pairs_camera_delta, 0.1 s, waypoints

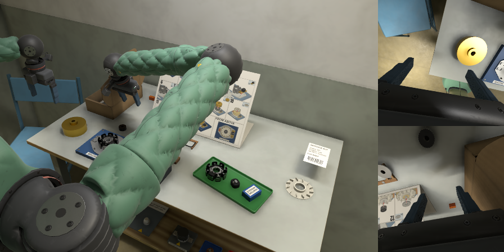R -248 -108 1354, 14 59 80, -88 -29 37, 62. L -578 -118 1267, -2 81 59, 90 27 -34, 110. Base. Camera 818, 2 -80 -59

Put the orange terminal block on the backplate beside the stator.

R: position x=+46 y=-44 z=+85 rotation rx=+0.5 ry=-0.1 rz=-0.2 | L: position x=-1 y=+0 z=+0 rotation rx=+0.1 ry=+0.0 rz=+0.0 | base forward=+0 left=+0 turn_left=+0.0
